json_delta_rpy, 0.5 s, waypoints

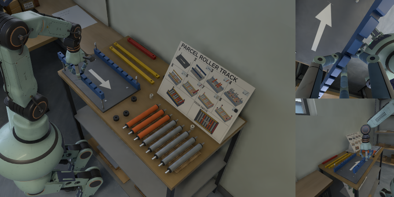R 216 164 120, -4 -1 -100, -96 -29 4, 30, tips 0 -17 147, 23 12 147, -23 11 147. Base. Camera 83 -930 1108, 28 60 -75, 90 -43 0

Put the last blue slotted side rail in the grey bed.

{"arm": {"position": {"x": 0.1, "y": 0.0, "z": -10.5}, "rotation": {"roll": -0.2, "pitch": 0.4, "yaw": 0.1}, "grip": 0.11, "thumb": {"thumb_x": 0.0, "thumb_y": 14.0, "thumb_z": -6.5}, "index": {"index_x": -3.7, "index_y": -10.2, "index_z": -3.2}, "middle": {"middle_x": 3.0, "middle_y": -9.7, "middle_z": -2.7}}, "base": {"forward": -0.1, "left": -0.1, "turn_left": 0.0}}
